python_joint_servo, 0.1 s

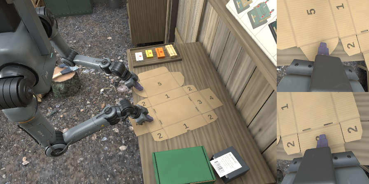R joints 0 6 -20 104 4 -65 8, 531 -129 21, 60 10 -79, 17 -99 0, 0. L joints 3 17 -30 107 -5 -67 30, 506 110 21, 58 -11 -81, -18 -98 1, 0. Torso joints 489. Base. Camera 435 -738 989, 4 65 -76, 99 -12 -5
right.servo_j([-0.005, 0.107, -0.350, 1.816, 0.073, -1.132, 0.140])
right.gripper.move(0.000)
left.servo_j([0.046, 0.294, -0.515, 1.870, -0.093, -1.169, 0.523])
left.gripper.move(0.000)
torso.move(0.489)
base.move(0.000, 0.000, 0.000)

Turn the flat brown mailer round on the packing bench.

right.servo_j([0.013, 0.173, -0.594, 1.842, 0.291, -1.167, 0.169])
left.servo_j([0.083, 0.240, -0.314, 1.760, -0.303, -1.127, 0.521])
torso.move(0.488)
